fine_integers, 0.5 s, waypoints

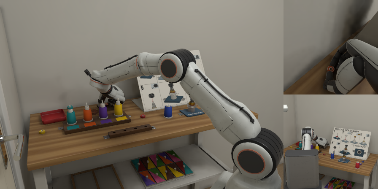R 874 -163 858, 51 -5 -86, -10 -99 -1, 7, tips 25 45 154, 26 86 156, 9 62 103, -14 57 92, -30 55 83. Base. Camera -62 684 1378, 59 -73 -34, -78 -62 -2
87415,-16314,85838,30030,-1557,8338,703,2455,4541,15391,2554,8594,15596,906,6154,10301,-1394,5703,9193,-3028,5541,8308,0,0,0

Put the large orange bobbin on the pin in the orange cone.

87417,-16274,88037,30025,-1552,8347,0,2527,5272,15177,2635,7874,15393,914,6135,9406,-1380,5796,8400,-2983,5745,7607,-1,6,0
